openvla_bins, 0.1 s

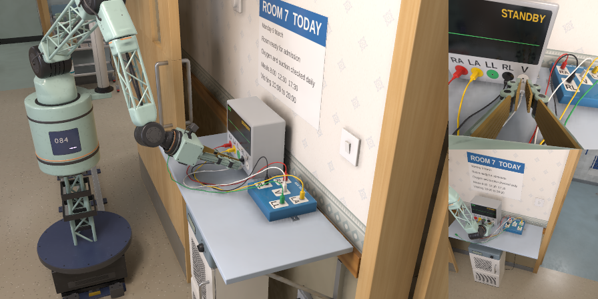R 33 49 1687, 83 29 47, 33 43 -84, 12. Camera 883, -2 -89 -46

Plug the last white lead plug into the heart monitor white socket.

129 128 129 128 127 128 0
